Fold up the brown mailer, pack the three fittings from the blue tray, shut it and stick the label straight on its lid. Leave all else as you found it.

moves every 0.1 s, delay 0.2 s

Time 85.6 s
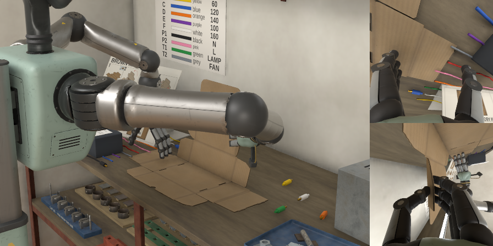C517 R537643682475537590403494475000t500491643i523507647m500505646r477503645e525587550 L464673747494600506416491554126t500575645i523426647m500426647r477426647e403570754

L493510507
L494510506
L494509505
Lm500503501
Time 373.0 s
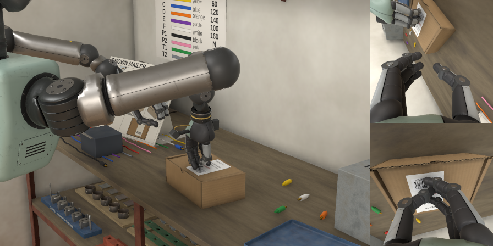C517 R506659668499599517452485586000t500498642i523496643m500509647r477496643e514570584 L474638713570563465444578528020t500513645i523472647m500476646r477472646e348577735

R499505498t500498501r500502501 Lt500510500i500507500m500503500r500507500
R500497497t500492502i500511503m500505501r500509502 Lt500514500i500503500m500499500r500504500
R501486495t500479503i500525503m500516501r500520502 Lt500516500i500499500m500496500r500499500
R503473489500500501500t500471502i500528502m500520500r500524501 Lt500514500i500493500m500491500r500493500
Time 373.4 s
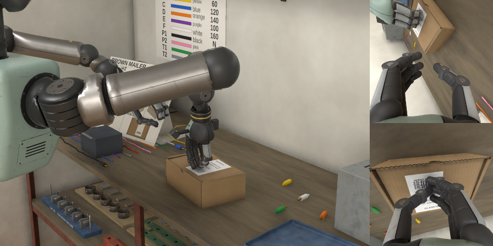C517 R506659668499599517452485586000t500494642i523499644m500508646r477502645e514570585 L474638713570563465444578528021t500514645i523473647m500476646r477473646e348577735

R505464480501500502500t500476501i500520500m500520500r500524500e498485477 Lt500513500i500490500m500490500r500490500
R509460469501500503500i500515500m500515500r500517500e496480466 Lt500513500i500488500m500489500r500489500
R513457461501500504500e493479460 Lt500512500i500489500m500490500r500489500
R515457458501500505500i500506500e491482458
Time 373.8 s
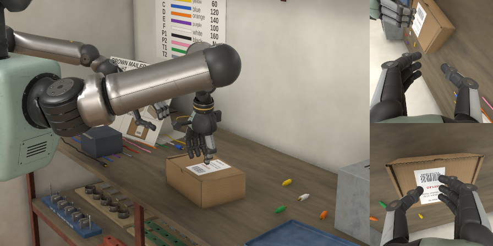C517 R509647661497599517452484586043t500468645i523527647m500529647r477528647e513564573 L474638713570563465444578528047t500533645i523468647m500468647r477468646e347577735

R514460461501500505500t500499500m500501499e490485464
R508474476e493490480 Lt500502500m500498500
R502490492e497494497
R499499500499500501500
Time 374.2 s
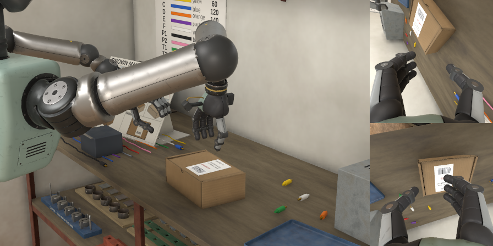C517 R514630645491598520453479586053t500464645i523534647m500534647r477534647e509558557 L474638712570563465444578528065t500542645i523459647m500460647r477459646e347577735

hold
hold
hold
hold
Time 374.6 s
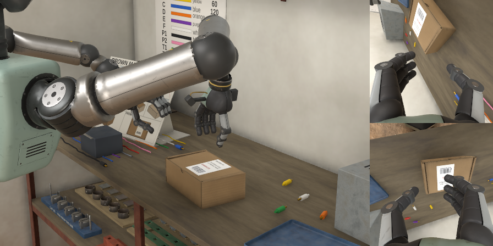C517 R515629644490598519454479586053t500464645i523535647m500534646r477534647e509557558 L474638713570563465444578528065t500542645i523459647m500459647r477459646e348577735

L498499499
R499499500 L498499499
hold
L498498500
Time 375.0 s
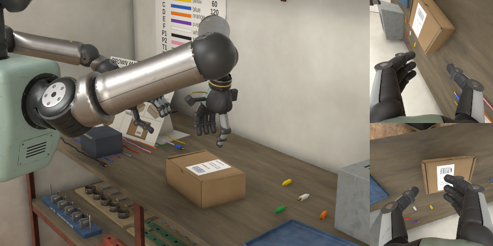C517 R515629644490598519454479586053t500464645i523535647m500534646r477534647e509557558 L474638712570563465444578528065t500542645i523459647m500459647r477459646e347577735

hold
hold
hold
hold
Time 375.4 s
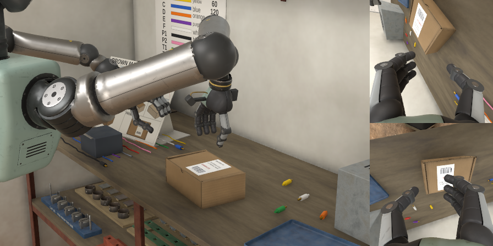C517 R515629644490598519454479586053t500464645i523535647m500534646r477534647e509557558 L474638713570563465444578528065t500542645i523459647m500459647r477459646e347577735

hold
hold
hold
hold
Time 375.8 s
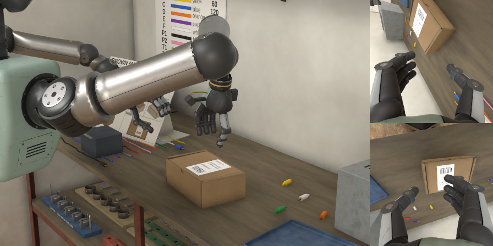C517 R515629644490598519454479586053t500464645i523535647m500534646r477534647e509557558 L474638713570563465444578528065t500542645i523459647m500459647r477459646e347577735

hold
hold
hold
hold
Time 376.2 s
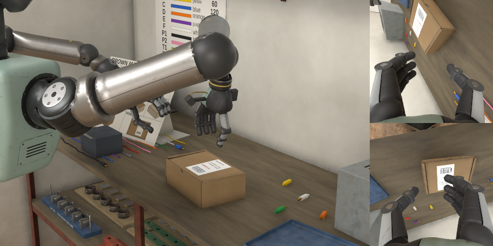C517 R515629644490598519454479586053t500464645i523535647m500534646r477534647e509557558 L474638713570563465444578528065t500542645i523459647m500459647r477459646e347577735

done
